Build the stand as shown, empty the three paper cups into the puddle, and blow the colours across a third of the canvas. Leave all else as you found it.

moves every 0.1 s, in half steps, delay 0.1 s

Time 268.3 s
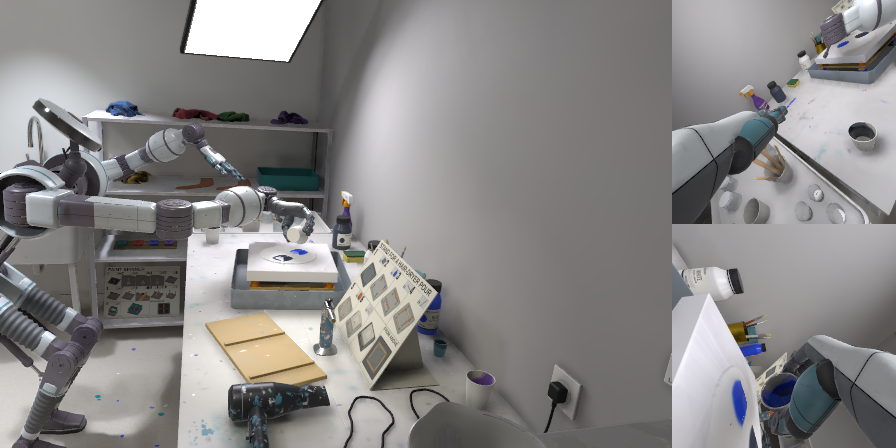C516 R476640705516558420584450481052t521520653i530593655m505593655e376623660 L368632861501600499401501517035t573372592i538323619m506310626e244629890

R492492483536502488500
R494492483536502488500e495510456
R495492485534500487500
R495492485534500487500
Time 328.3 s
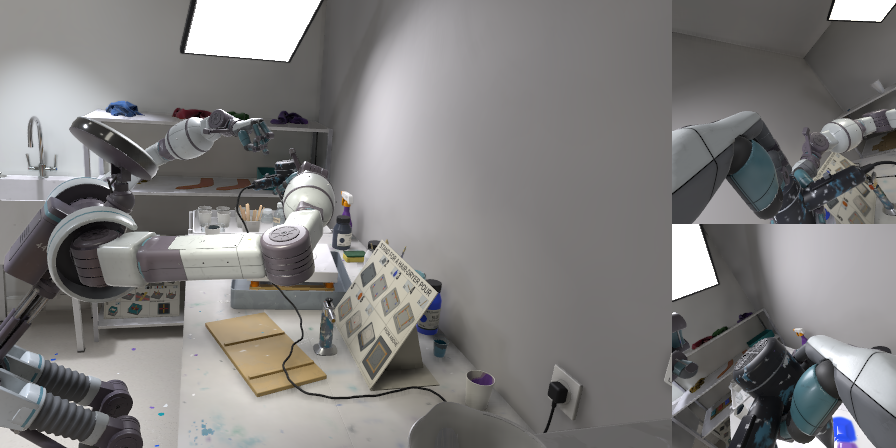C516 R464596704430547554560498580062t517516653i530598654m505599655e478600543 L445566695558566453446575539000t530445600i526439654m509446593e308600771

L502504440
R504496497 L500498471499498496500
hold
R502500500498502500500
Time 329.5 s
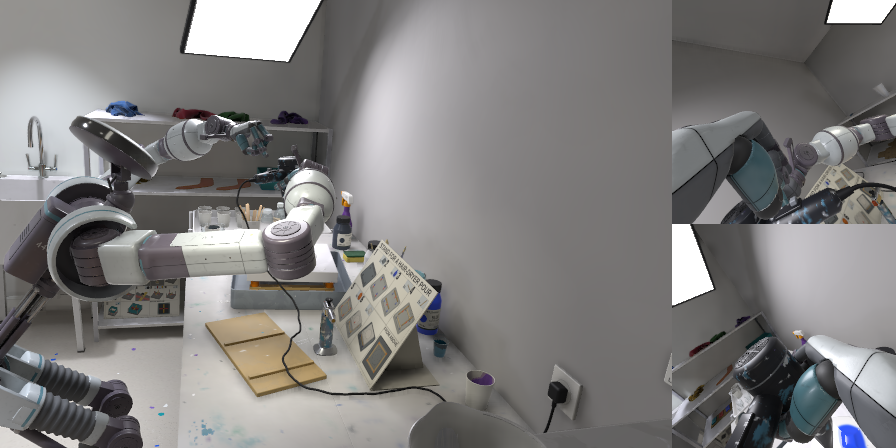C516 R464595705431546556562498579062t519516653i530598654m505598655e478599543 L446567685561564453449577538000t530445600i526439654m509446593e309598771

hold
hold
L499514494501500496500
Rt509547488m501481495 L498528490503500493500
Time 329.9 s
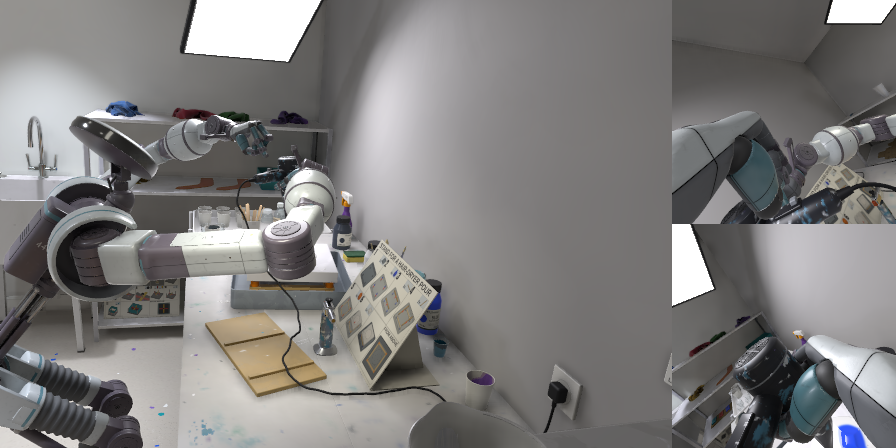C516 R464595705431546556562498579062t519516653i530598654m505598655e478599543 L446567685561564453449577538000t530445600i526439654m509446593e309598771

L501538494
L504538501
L507534503
L507524503
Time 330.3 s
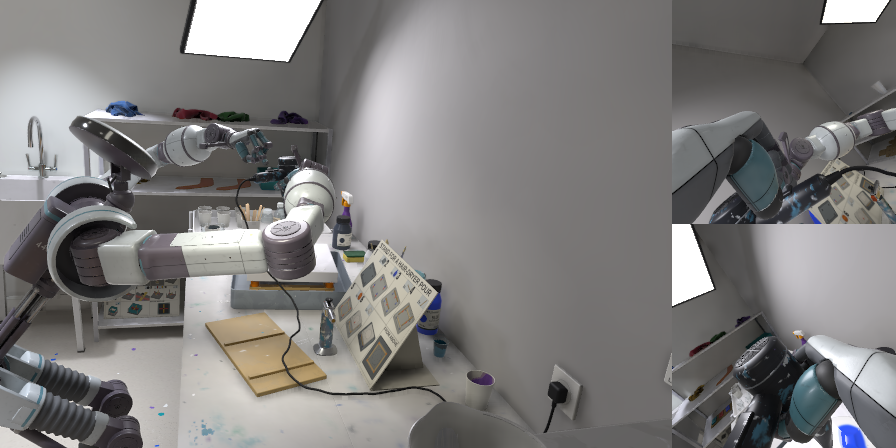C516 R464595705431546556562498579062t520516653i530598654m506598655e478599543 L446574684563563454451578539000t530445600i526439654m509446593e308602771

L505512505
L506506509
L511508512
L516512517
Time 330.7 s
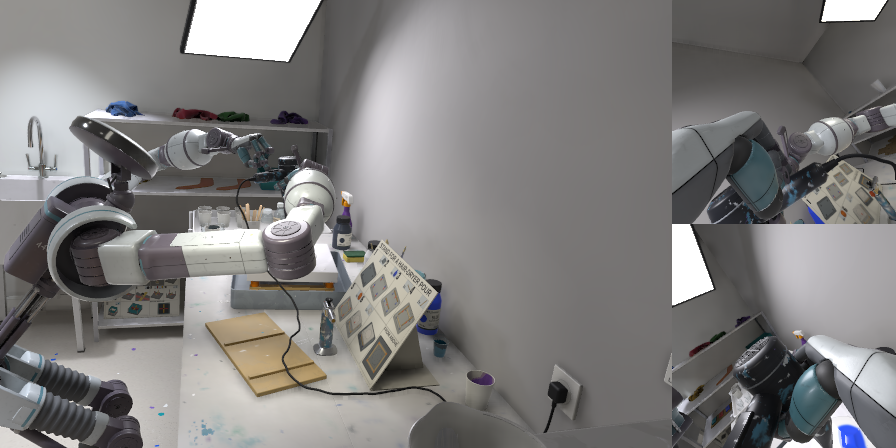C516 R464595705431546556562498579062t521516653i530598654m506598655e478599543 L448577686563563454451578539000t530445600i526439654m509446593e308603771

L525508530i500502499
L528504537
L520504526i500503499
L508502511i499502499
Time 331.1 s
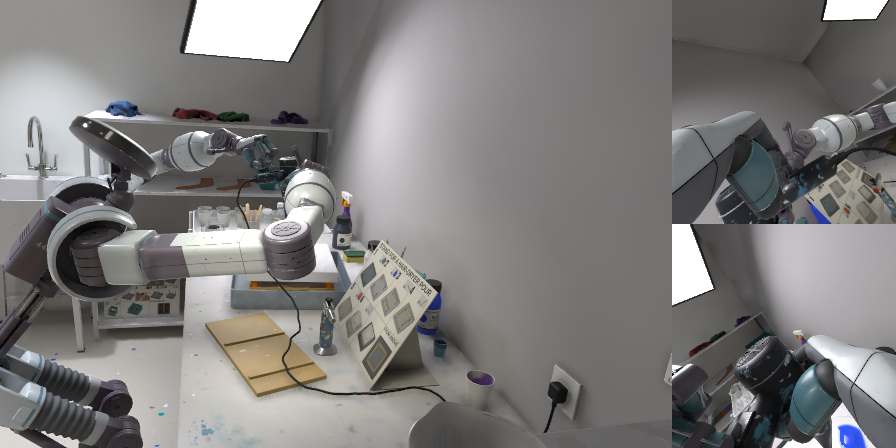C516 R464595706431546555562498579062t519517653i530599654m505599655e478599543 L452578691563563453451578539000t530446600i526440654m509446593e311606772

L495494497
L488484492i500502499
L484472510
L482460532i499500500
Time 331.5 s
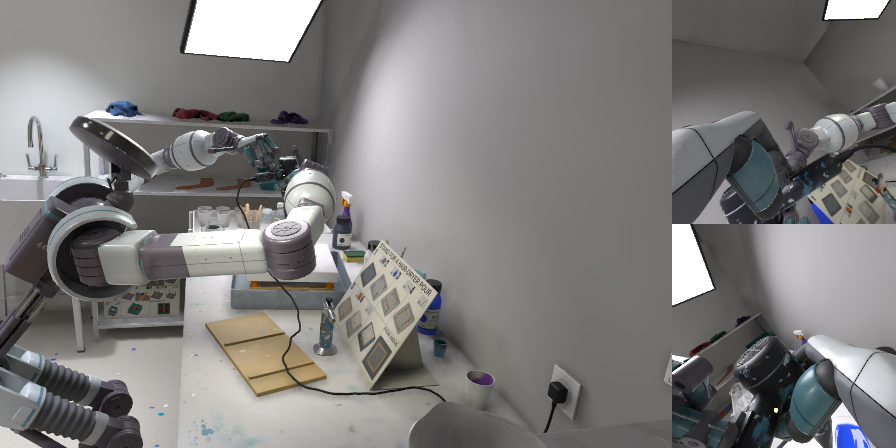C516 R464595705430546555562498579062t521517653i530599654m506599655e478599543 L451577691563563454451578539000t530446600i526441653m509446593e310604772

L483454546i500499500
L485458546
L489472527e496504501
Li500499500
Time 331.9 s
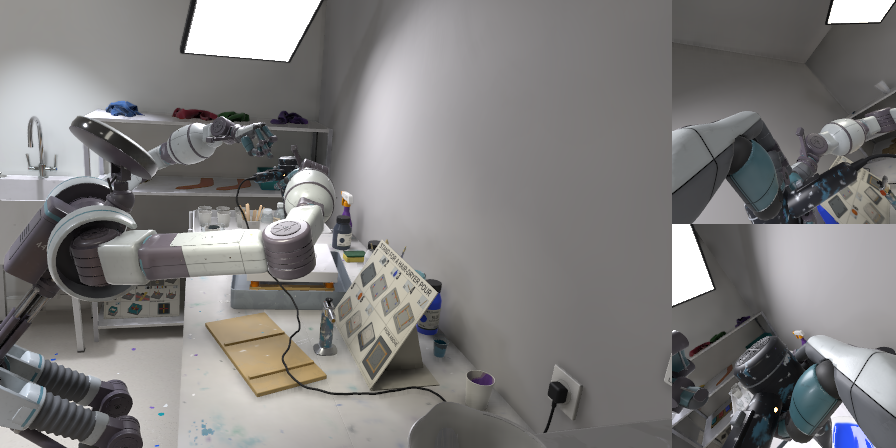C516 R464595705431546556562498579062t521517653i530599654m506599655e478599543 L448567700563563454451578539000t530446600i526441653m509446593e308604772

hold
L502500500500500498500
L500500500
hold
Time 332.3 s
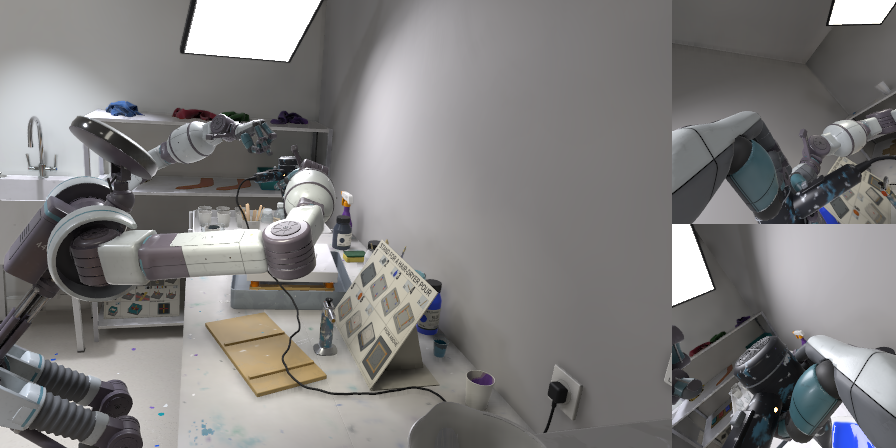C516 R464595705431546556562498579062t521517653i530599654m506599655e478599543 L448567700563562454451578539000t530446600i526441653m509446593e308605772

hold
hold
R503526505493500495500 L494498520501500504500
R506554517488500490500 L491496543503500505500
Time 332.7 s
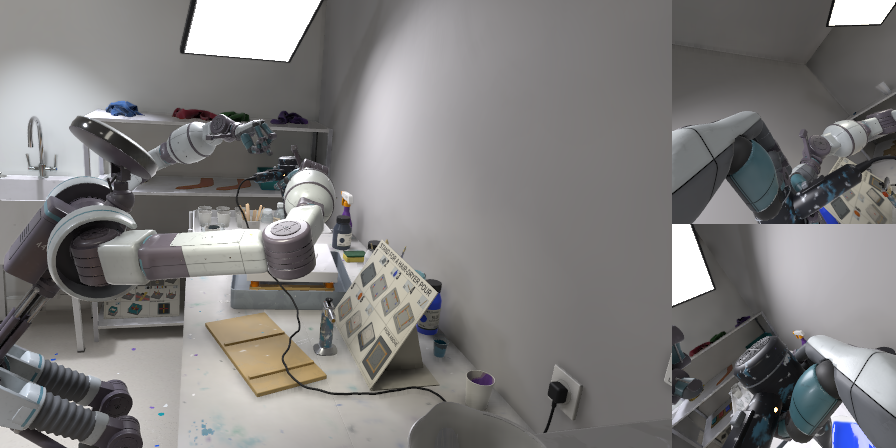C516 R464595705431546555562498579062t521517653i530599654m506599655e478599544 L447567700563562454451578539000t530446600i526441653m509446593e307605772

R503564532487500488500 L486492568504500507500
R496558540487498488500e504488538 L483492583504500509500
R482550532488498490500e500484531 L478492588504500509500
R469538519490500492500e498480519 L479492584504500509500
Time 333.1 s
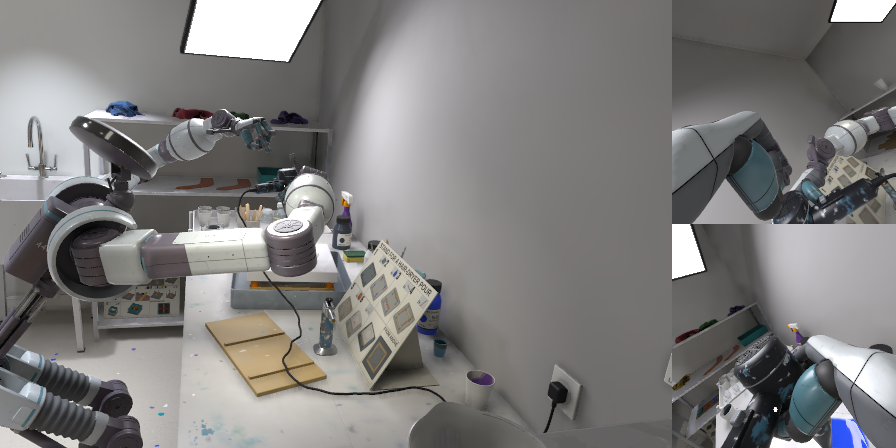C516 R465608711434555551561500579062t521517653i530599654m506598655e479599549 L445566713560566455447575540000t530446600i526441653m509446593e305605772

R465520501e496478499 L483492567504500509500
R467504487e495480487 L487492548506500507500
R471498478500500498500e495484477 L493496526
R475494470e495486475
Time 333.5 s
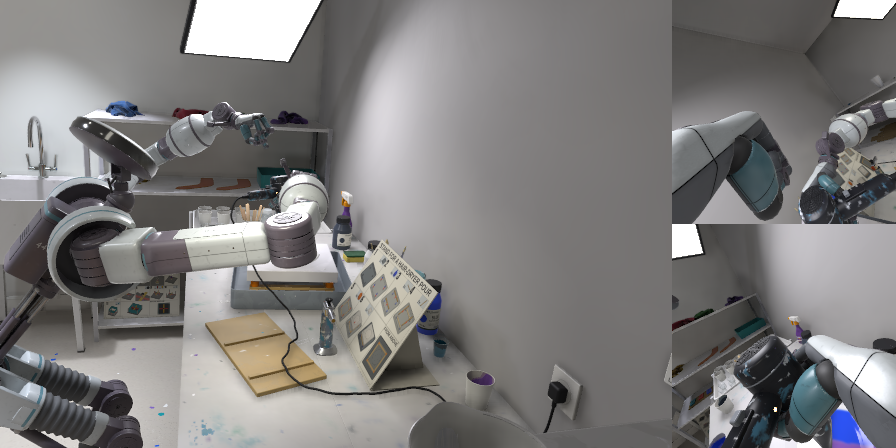C516 R458614712436560549561501579062t521517653i530599654m506598655e478595549 L441564729555571457443570543000t530446600i526441653m509446593e303605771

R483498467498500500500e495492466 L500500500500500502500
R489498466
R499498465t506546488i499468493m501480494
R506496468
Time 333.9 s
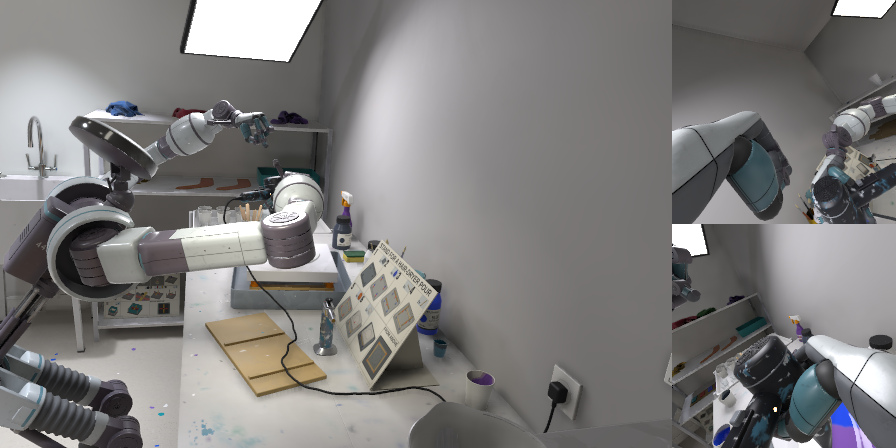C516 R454614705436560549561500579062t521517653i530599654m506598655e477594542 L441565730555572457442569543000t530446600i526441653m509446593e304604771

R515498474
R520498479
R526498488
R530498496
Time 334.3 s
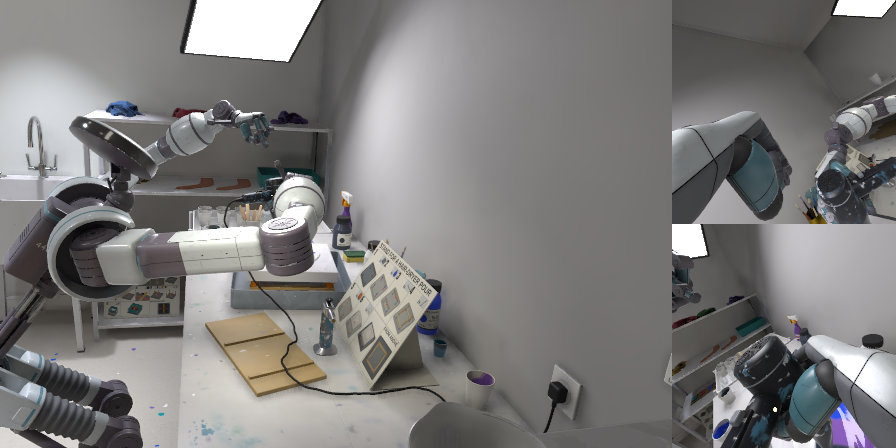C516 R457614700436560548561500579062t521516653i529599654m506598655e477596539 L441564730555572457442569543000t530446600i526441653m509446593e304604771

R531498504e502504508
R531498510e503502514
R528498519e504502518
R527496523
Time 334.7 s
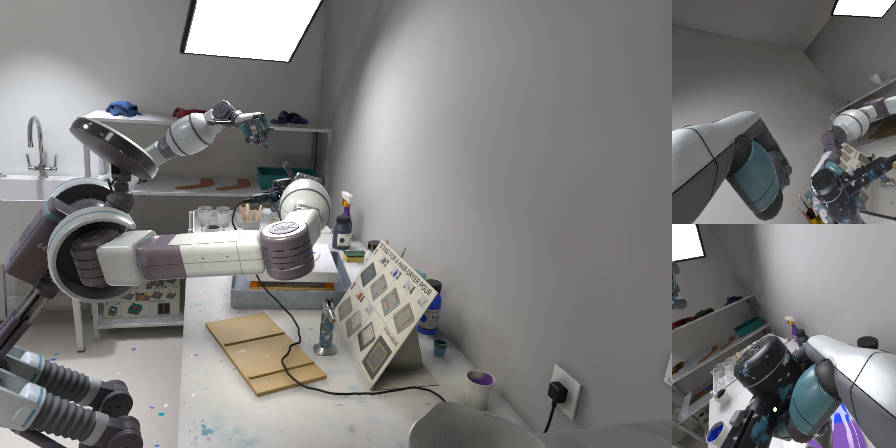C516 R463614700436560548561501579062t521516653i529599654m506598655e478598539 L441565730555572457442569543000t530446600i526441653m509446593e304605771

R524498528t505546488
R519498533
R513498534
R505498536
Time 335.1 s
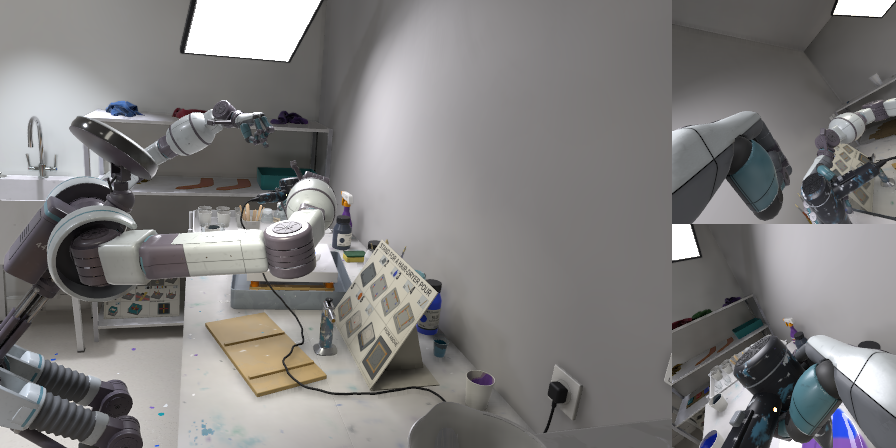C516 R469614707436560548560501580062t521516653i529599654m506598655e479600548 L441565730555572457442569543000t530446600i526441653m509446593e304604771

R501496533
R494496532
R489498527e499484525
R483498524
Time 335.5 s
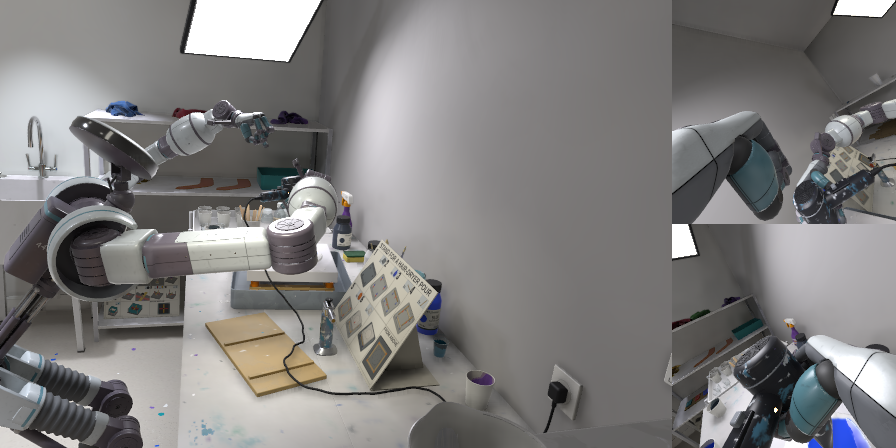C516 R469614715436560548561501580062t520516653i529598654m506598655e479599555 L441564730555572457442569543000t530446600i526441653m509446593e304604771

R477496517
R474496512
R471496506
R469498500
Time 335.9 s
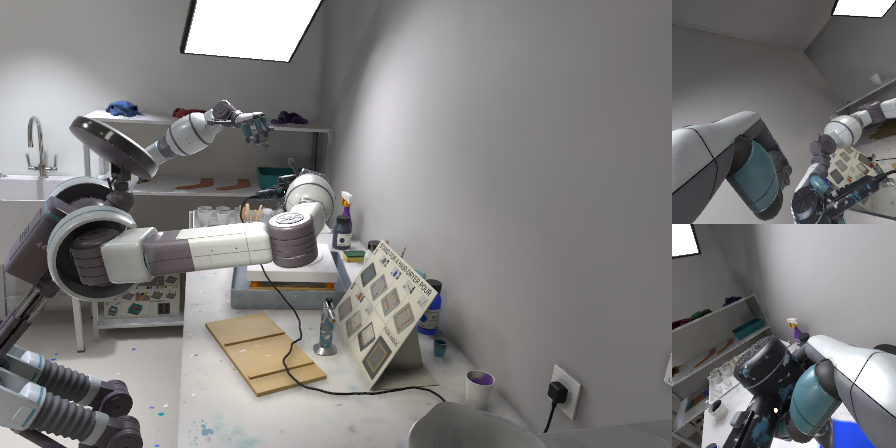C516 R465614718436560548561501580062t520516653i529598654m506598655e479597557 L441565730555572457442569543000t530446600i526441653m509446593e304604771

R468498494
R467498489e496480489
R470496482e495482478
R470496476e495482477
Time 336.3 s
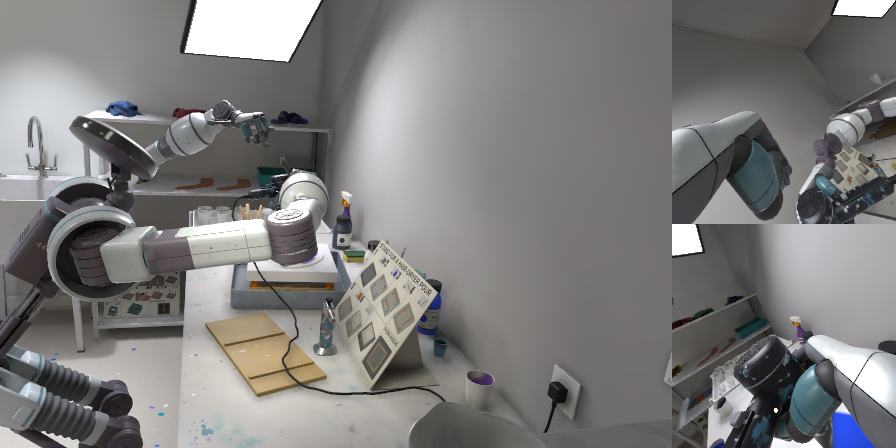C516 R458614717436560548561500579062t520516653i529598654m506598655e479594556 L441565730555572457442569543000t530446600i526441653m509446593e304604771

R473500471e496490472
R477496470e496490470
R481498467e495492468
R485496466e495494468
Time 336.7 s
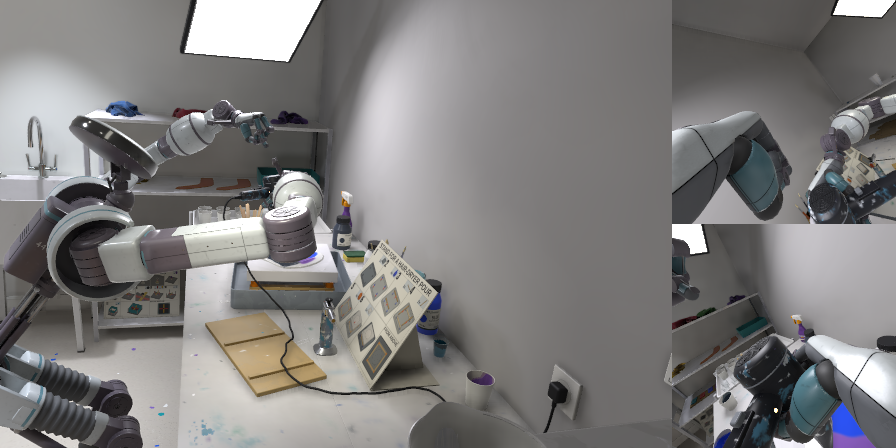C516 R452614711436560549561500579062t520516653i529598654m506598655e477591548 L441565730555572457442569543000t530446600i526441653m509446593e304604771

R488498464e495498468
R495496464e495498466
R501498465
R503498467
